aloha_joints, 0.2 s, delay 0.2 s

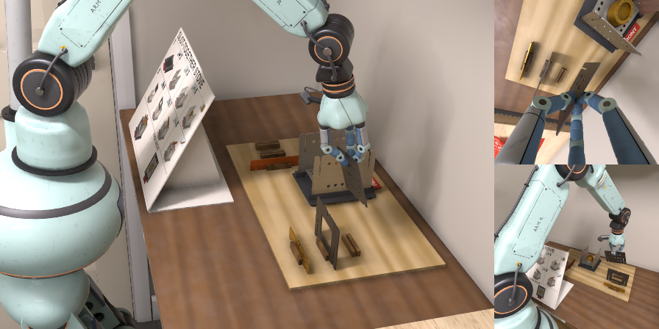R joints 26 26 98 10 39 -29, 505 -232 1011, 22 -3 -98, 97 -8 22, 0, tips 0 -9 147, 5 4 147, -6 4 146. Torso joints 302. Base. Camera -74 -1288 1697, 28 81 -51, 95 -32 1
[0.460, 0.458, 1.715, 0.183, 0.672, -0.503, 0.00, 0.000, -0.009, 0.147, 0.005, 0.004, 0.147, -0.006, 0.004, 0.146, 0.302, 0.000, 0.000, 0.000]

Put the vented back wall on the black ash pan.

[0.312, 0.306, 1.792, 0.112, 0.705, -0.302, 0.04, 0.000, 0.006, 0.138, -0.013, -0.008, 0.133, 0.010, -0.006, 0.134, 0.302, 0.000, 0.000, 0.000]
